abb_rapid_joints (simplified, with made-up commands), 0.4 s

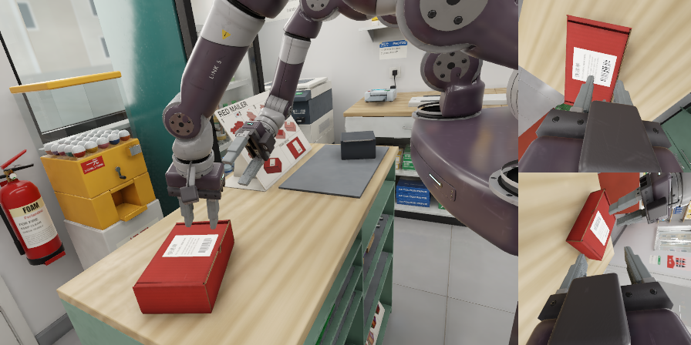R joints 14 36 29 92 -91 -59 -64, 527 -108 169, 39 79 -48, 21 43 88, 70. L joints -11 51 -4 91 18 30 -90, 563 55 134, 18 -19 -96, -98 -10 -17, 39. Torso joints 787. Base. Camera 304 557 432, 23 -90 -37, -97 -19 -14
T_ROB_R: MoveAbsJ [13.8,36.3,28.8,92.1,-90.6,-59.0,-64.0], v10, fine, tool0;
T_ROB_R: g_MoveTo 70.0;
T_ROB_L: MoveAbsJ [-11.0,51.3,-3.6,91.1,18.4,29.7,-89.5], v10, fine, tool0;
T_ROB_L: g_MoveTo 38.9;
Set_torso [786.5];
Set_base [0.0,0.0,0.0];

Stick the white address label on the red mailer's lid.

T_ROB_R: MoveAbsJ [13.9,36.5,28.6,91.9,-91.0,-59.2,-63.6], v10, fine, tool0;
T_ROB_L: MoveAbsJ [-4.2,42.6,-2.5,98.7,20.0,31.2,-97.5], v200, fine, tool0;
T_ROB_L: g_MoveTo 69.6;
Set_base [0.0,-0.1,0.0];
